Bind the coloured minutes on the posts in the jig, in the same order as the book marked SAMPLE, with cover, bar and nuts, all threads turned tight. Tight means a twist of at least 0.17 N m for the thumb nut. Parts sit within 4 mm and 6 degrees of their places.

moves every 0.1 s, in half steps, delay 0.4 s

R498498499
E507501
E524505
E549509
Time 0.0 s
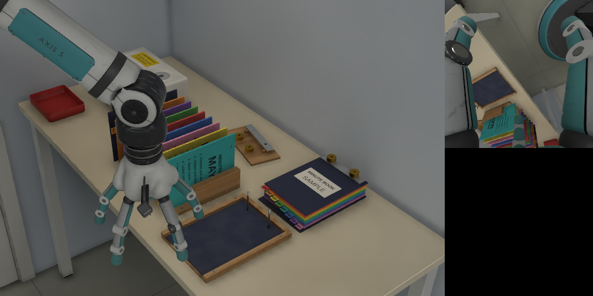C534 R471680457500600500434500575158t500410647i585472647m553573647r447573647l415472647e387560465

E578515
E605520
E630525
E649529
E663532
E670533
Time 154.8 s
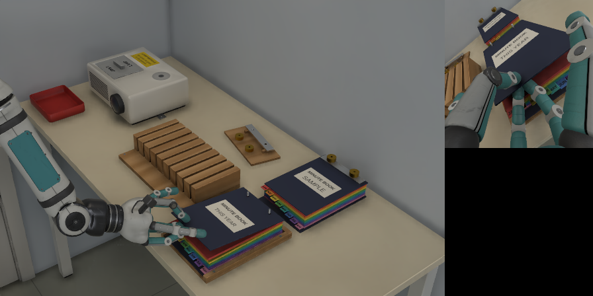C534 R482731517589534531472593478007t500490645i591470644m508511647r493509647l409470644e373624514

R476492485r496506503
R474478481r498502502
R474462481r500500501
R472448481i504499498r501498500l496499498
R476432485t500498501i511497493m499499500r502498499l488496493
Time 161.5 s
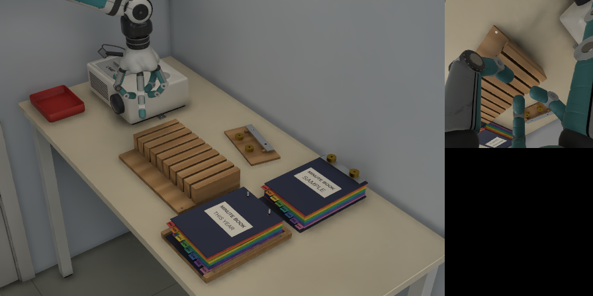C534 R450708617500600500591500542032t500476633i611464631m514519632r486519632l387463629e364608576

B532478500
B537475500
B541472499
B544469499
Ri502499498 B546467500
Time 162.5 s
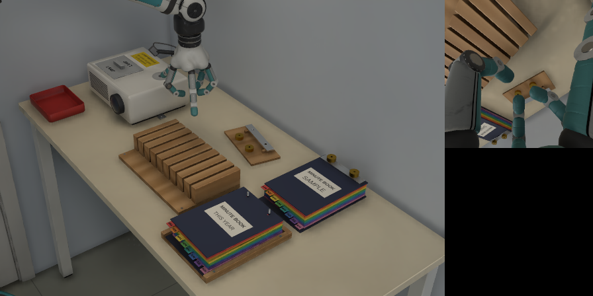C534 R485708621500600500591500541032t500476633i611464631m514519632r486519632l389464631e400609579

B536475499
B531479500
B524483500
Ri502499498 B518488500
B510493500
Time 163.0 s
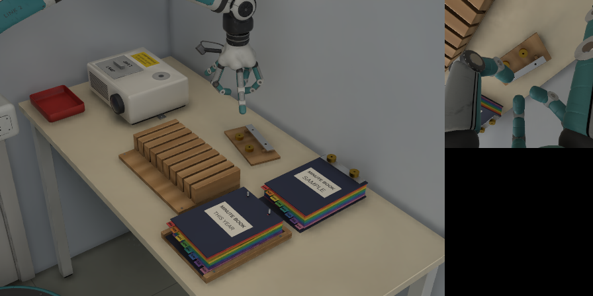C534 R515709624500600500591500541032t500476633i612464630m514519632r486519632l389464631e429608582

hold
Ri501500499
hold
hold
hold
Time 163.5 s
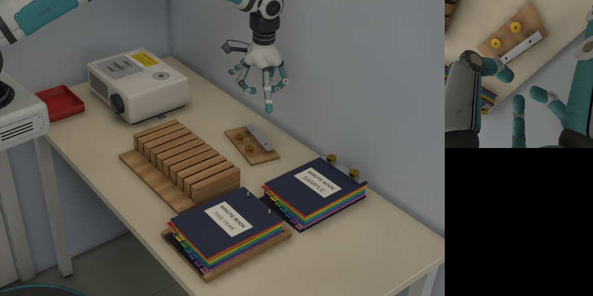C534 R530708625500600500591500541032t500476633i612464630m514519632r486519632l389464631e444608584

hold
Ri502499498
hold
hold
R498518498
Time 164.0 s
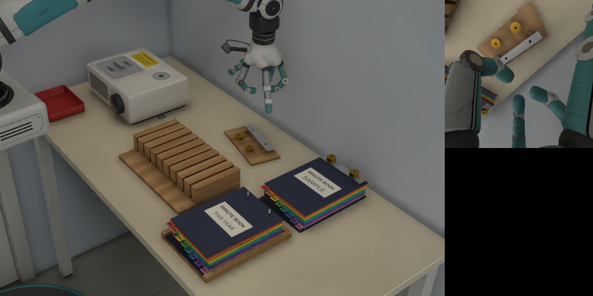C534 R530708625500600500591500541032t500476633i611464631m514519632r486519632l389464631e444608584

R500542498
R500566498
R500580498
R498588496
R500584496
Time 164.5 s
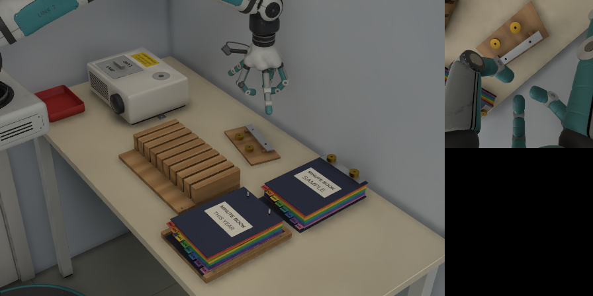C534 R530711625500600500591500541032t500476633i613463629m514519632r486519632l389464631e444609584

R500568496
R498550498
R498526498
R498508498
hold
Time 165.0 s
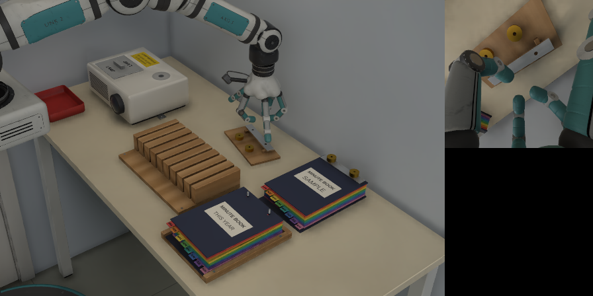C534 R530733625500600500591500541032t500476633i613463629m514519632r486519632l389464631e448622586

hold
R498508500
R498520500498502500500
R498526498
R498524498
R498520498
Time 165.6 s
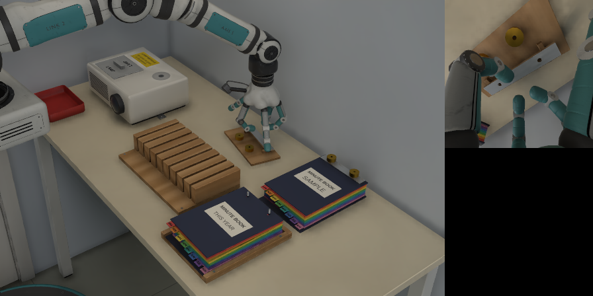C534 R530738625500600500591500541032t500476633i613463629m514519632r486519632l389464631e449626586

R498518498
R500510500
hold
hold
Rt500502500m499499500r501499500
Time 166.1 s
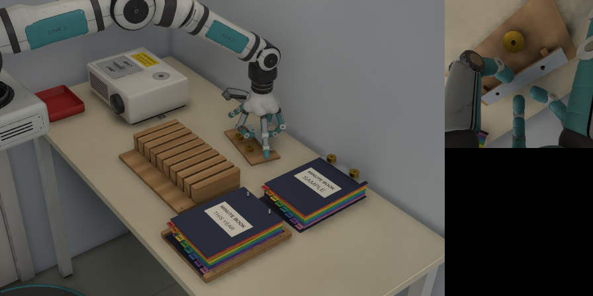C534 R530745625500600499592500540032t500476633i613463629m514519632r486519632l389464631e450631587

R498498498t500505500m497496500r503496500
Rt500505500
Rt500505500m497496500r503496500
Rt500505500m497496500r503496500
Rt500500499m500499500r500499500
Rt500502498i499501501m499498498r501498498l499500499
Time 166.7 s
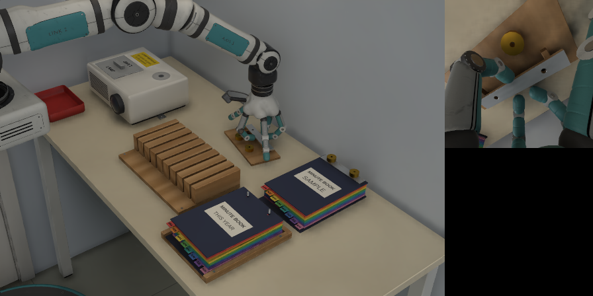C534 R530746625500600499592500540029t500478633i613463629m513518633r487518632l389464631e450633587

Rt500504496i496501504m498496496r502496496l502500502
Rt500506496i493502506l505502505
R498490498l507502506
R498482498i494502505m498495497r502495497l507502506
R500470500i494502505l506502504
